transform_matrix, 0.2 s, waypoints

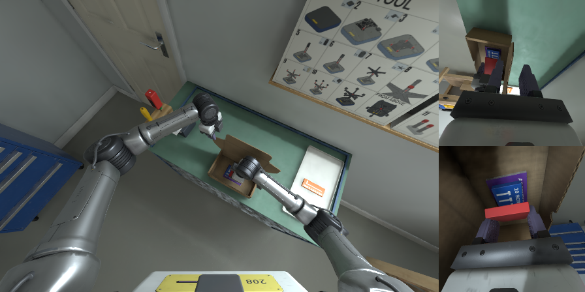R 372 -88 76, 7 14 -99, -87 48 0, 54. L 522 23 222, -10 -14 -99, 87 -49 -2, 32. Base. Head 0 69. Camera 216 0 852, 36 0 -93, 0 -100 0
right matrix: -0.479 -0.875 0.074 0.372 -0.864 0.485 0.139 -0.088 -0.158 0.002 -0.987 0.076; gripper: 0.054
left matrix: 0.476 0.874 -0.100 0.522 0.863 -0.486 -0.139 0.023 -0.170 -0.020 -0.985 0.222; gripper: 0.032
base: 0.000 0.000 0.000
head: -0.002 1.201

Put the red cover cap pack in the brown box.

right matrix: -0.471 -0.874 0.117 0.381 -0.850 0.486 0.206 -0.074 -0.237 -0.002 -0.972 0.066; gripper: 0.052
left matrix: 0.473 0.876 -0.097 0.522 0.865 -0.482 -0.140 0.024 -0.169 -0.017 -0.985 0.222
